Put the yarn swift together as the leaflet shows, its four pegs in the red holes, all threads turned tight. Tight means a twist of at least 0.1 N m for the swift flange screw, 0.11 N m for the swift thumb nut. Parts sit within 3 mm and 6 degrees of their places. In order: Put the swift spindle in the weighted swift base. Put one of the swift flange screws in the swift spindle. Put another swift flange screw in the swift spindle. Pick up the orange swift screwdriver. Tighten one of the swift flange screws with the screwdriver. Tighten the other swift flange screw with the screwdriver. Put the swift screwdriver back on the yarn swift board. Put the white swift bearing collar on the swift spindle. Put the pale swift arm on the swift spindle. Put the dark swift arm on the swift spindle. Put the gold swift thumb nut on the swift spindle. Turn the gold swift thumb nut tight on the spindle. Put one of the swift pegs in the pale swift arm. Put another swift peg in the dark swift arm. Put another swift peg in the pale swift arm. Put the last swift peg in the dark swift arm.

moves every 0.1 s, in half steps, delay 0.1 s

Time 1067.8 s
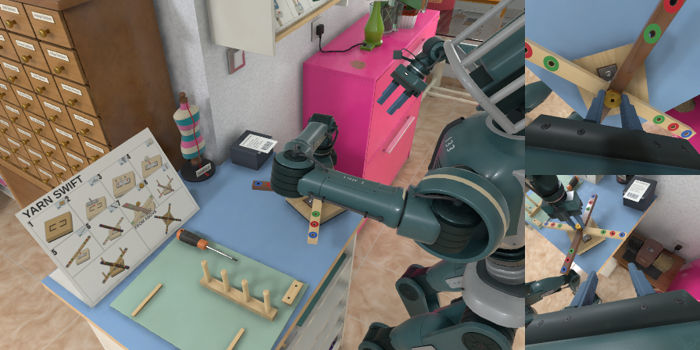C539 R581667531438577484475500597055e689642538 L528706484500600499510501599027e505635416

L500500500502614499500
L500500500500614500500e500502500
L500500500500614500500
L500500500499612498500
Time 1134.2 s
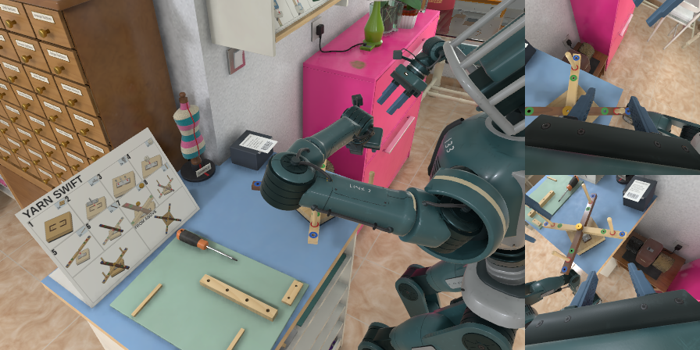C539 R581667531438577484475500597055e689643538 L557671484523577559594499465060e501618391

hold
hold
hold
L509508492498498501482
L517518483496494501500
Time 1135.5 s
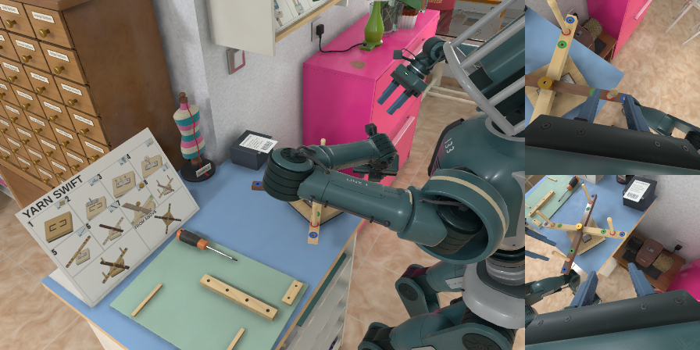C539 R581667531438576484475500597055e689643538 L564690475511583554598499481042e502622400

L500500500
hold
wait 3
L500512503500498500500
L501524507
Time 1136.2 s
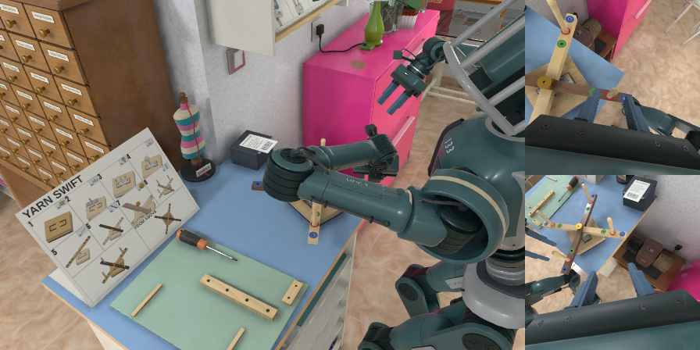C539 R581667531438577484475500597055e689643538 L564691475511583554598500481042e502623401

L503536510e502518524
L502540511e502522524
L502540511e500530521
L502534509
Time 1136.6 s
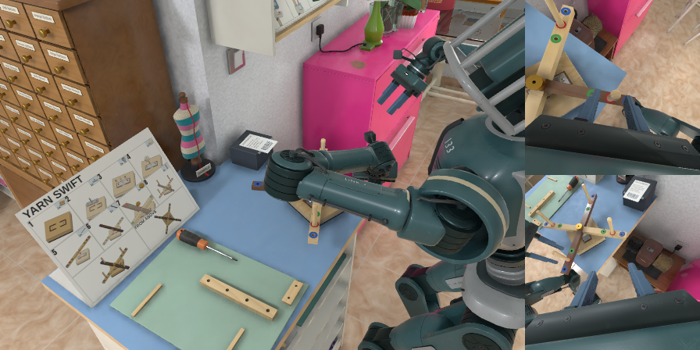C539 R581667531438577484475500597055e689643538 L565698478511583554598499481042e502628406

L501528507
L500520506
L501510504
L501502502
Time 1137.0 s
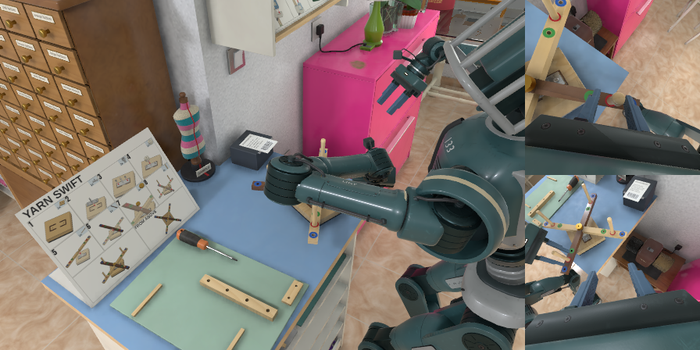C539 R581667531438577484475500597055e689643538 L565703479511583554598499481042e502632407

hold
L500498500500500500460
L500500500500500500460
L500500500500500500460
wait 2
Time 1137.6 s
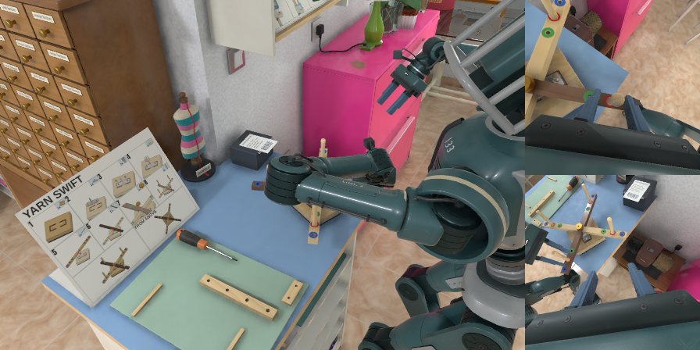C539 R581667531438577484475500597055e689643538 L565703479511583554598499481039e502632408

L500500500500500500466
hold
hold
hold
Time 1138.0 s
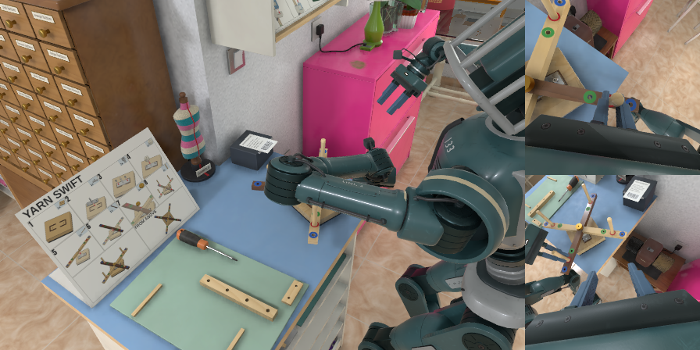C539 R581667531438577484475500597055e689643538 L565703479511583554598499481013e502632408

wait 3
L499500498
hold
L499500496
hold
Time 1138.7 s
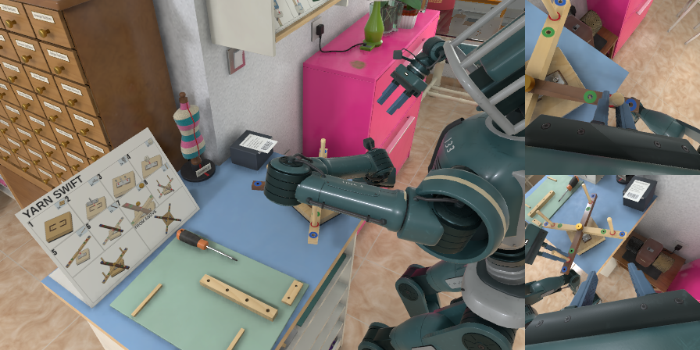C539 R581667531438577484475500597055e689643538 L565703478511583554598499481012e502632407

hold
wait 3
L499500498
hold
hold
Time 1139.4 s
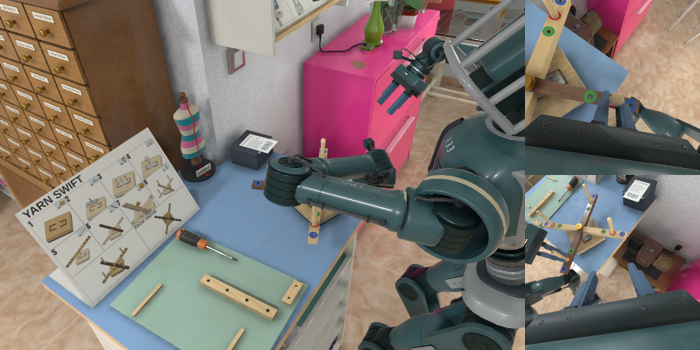C539 R581667531438577484475500597055e689643538 L565703478511583554598499481012e502632407

L500500500
hold
hold
hold
L499500496
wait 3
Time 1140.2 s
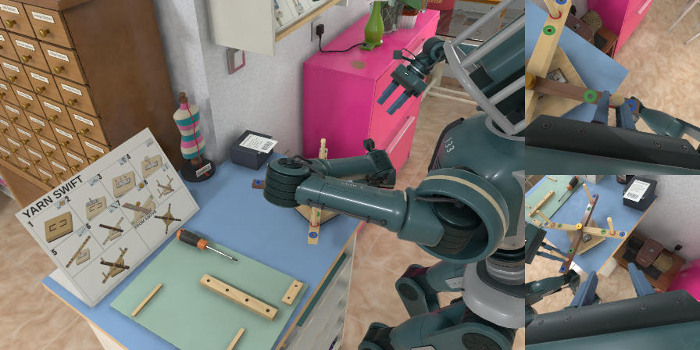C539 R581667531438577484475500597055e689643538 L565703477511583554598499481012e501632406

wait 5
L499500498
L500500497
L500500497
hold
hold
hold
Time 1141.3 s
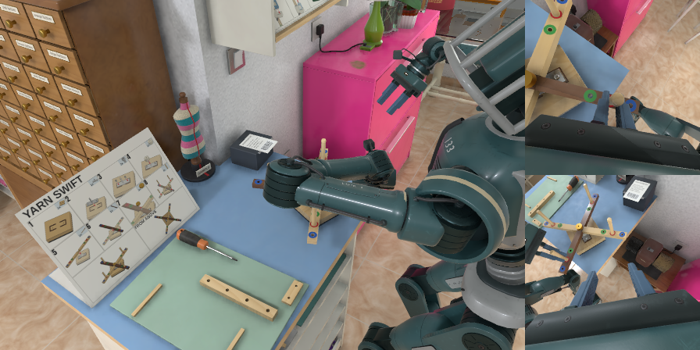C539 R581667531438577484475500597055e689643538 L565703477511583554598499481012e501632406

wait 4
L500500503
L501500507
L502500509
hold
hold
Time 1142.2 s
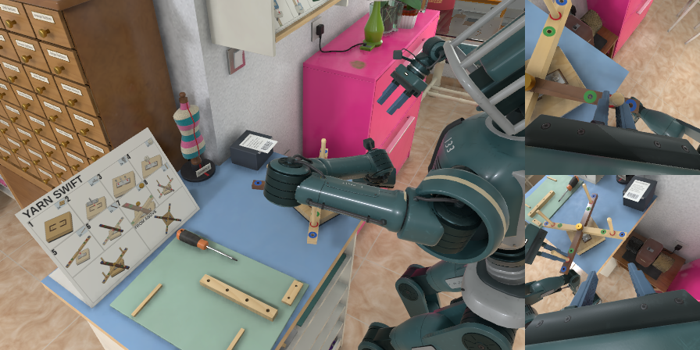C539 R581667531438577484475500597055e689643538 L565703478511583554598499481012e502632407

hold
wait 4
L500500500500500500521
hold
hold
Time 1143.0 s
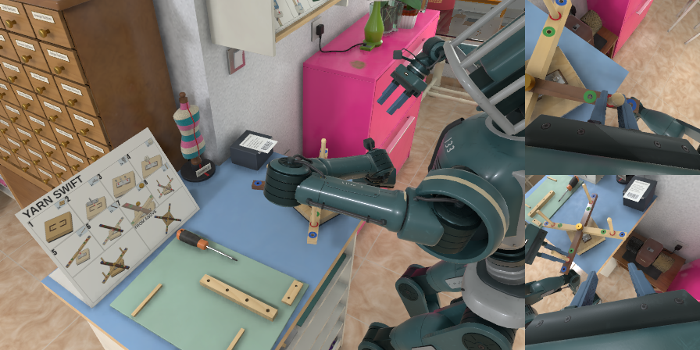C539 R581667531438577484475500597055e689643538 L565703478511583554598499481027e502632407

hold
hold
hold
L496458480
L493420461500500500526e500432448
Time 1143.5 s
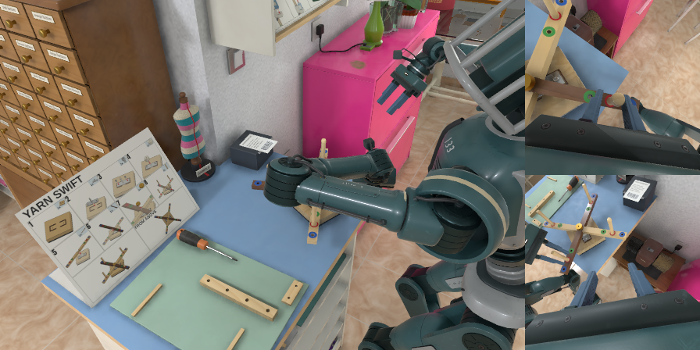C539 R581667531438577484475500597055e689643538 L565702478511583554598499481033e502632407

L492426475
L493448504
L489442528503500500500
L486420536507500499500e512454487
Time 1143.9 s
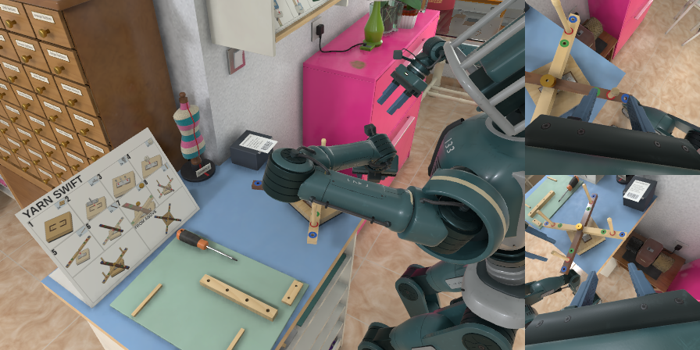C539 R581667531438576484475500597055e689643538 L563688475511583554598499481057e502621399

L486406533509500498500e512452477
L484408527509500498500e511462472
L477440525509500498500e505484478
L471478522507500499500
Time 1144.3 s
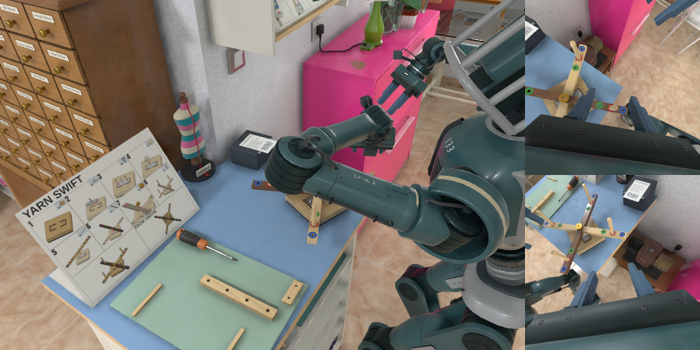C539 R581667531438577484475500597055e689643538 L560669482512580559598500481059e504612395

L479506515504500499500
L491518505504500499500
hold
hold
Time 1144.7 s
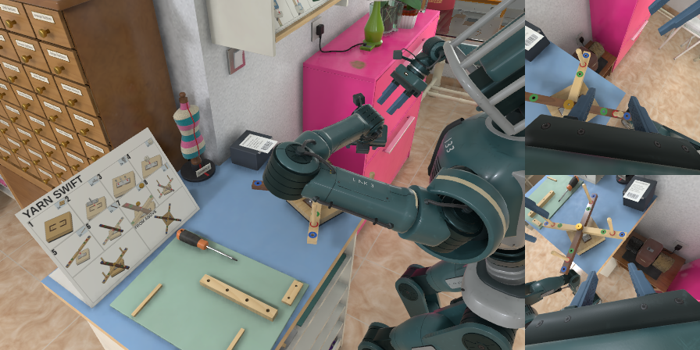C539 R581667531438577484475500597055e689643538 L556670484512577562598499481059e503614393

L500500500
hold
hold
hold
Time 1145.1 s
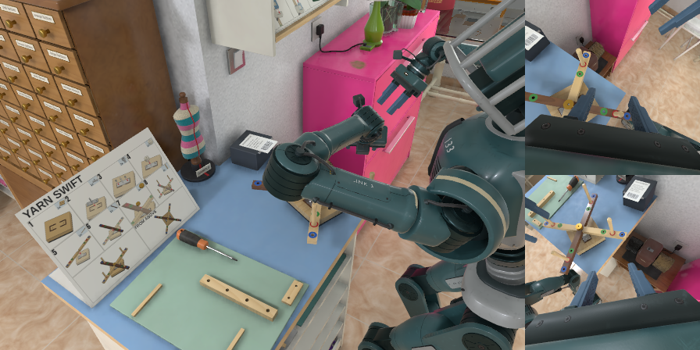C539 R581667531438577484475500597055e689643538 L556670484512577562598499481059e503614393

hold
hold
hold
hold
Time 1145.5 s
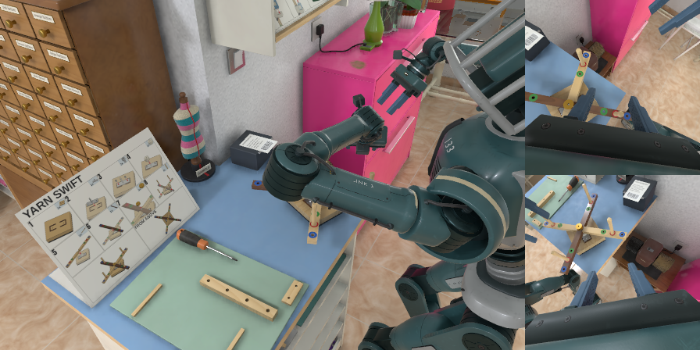C539 R581667531438577484475500597055e689643538 L556670484512577562598499481059e503614393

done
